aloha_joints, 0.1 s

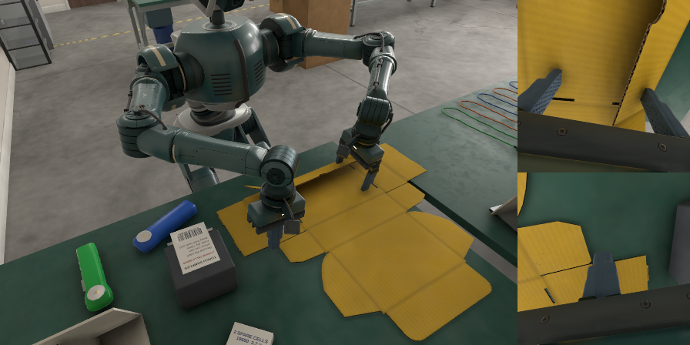R joints 95 29 -98 68 -87 90 -136, 572 -205 840, -1 -9 -100, -9 -99 9, 0. L joints 96 25 -100 80 104 -89 -43, 494 118 826, -16 1 -99, -98 10 16, 102. Torso joints 265. Base. Camera 969 -479 1441, -65 41 -64, 56 83 -5
[1.668, 0.442, -1.754, 1.394, 1.810, -1.556, -0.745, 0.93, 1.660, 0.500, -1.710, 1.189, -1.521, 1.574, -2.368, 0.00, 0.265, 0.000, 0.000, 0.000]

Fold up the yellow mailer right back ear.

[1.661, 0.458, -1.793, 1.441, 1.764, -1.476, -0.715, 0.91, 1.631, 0.485, -1.751, 1.178, -1.521, 1.515, -2.364, 0.00, 0.266, 0.000, 0.000, 0.000]
